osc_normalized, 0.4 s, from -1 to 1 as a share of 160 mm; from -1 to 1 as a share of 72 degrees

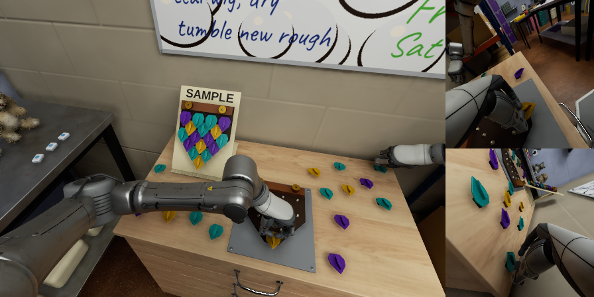R 726 -532 37, 50 2 -86, 8 99 7, 5, tips 17 36 122, 18 66 124, 7 47 80, -11 44 71. L 421 -110 40, -9 0 -100, 6 100 0, 0, tips 18 -41 122, 19 -59 123, 7 -49 67, -11 -47 60. Base. Camera 138 5 636, 72 7 -69, 9 -100 0

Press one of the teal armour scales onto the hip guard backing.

[-0.004, 0.003, -0.095, 0.001, 0.001, 0.013, 0.91, 0.000, 0.000, 0.000, 0.000, 0.000, 0.000, 0.000, 0.000, 0.000, 0.000, 0.000, 0.000, 0.008, 0.003, -0.064, 0.000, 0.000, 0.000, 1.00, 0.000, -0.003, -0.003, 0.000, 0.000, 0.000, 0.000, 0.000, 0.000, 0.000, 0.000, 0.000, 0.000, 0.000, 0.000]
